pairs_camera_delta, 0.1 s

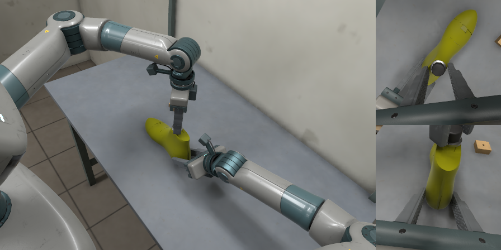R -14 107 963, -50 -1 86, 79 -40 46, 56. L -31 -1 904, -8 68 73, 8 -72 69, 42. Base. Camera 803, 8 -68 -73

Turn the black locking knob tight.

R: position x=+0 y=+0 z=+0 rotation rx=+0.1 ry=+0.0 rz=-0.1 grip=-10 | L: position x=+0 y=+0 z=+0 rotation rx=+2.9 ry=-23.1 rz=-24.8 | base forward=+0 left=+0 turn_left=+0.0
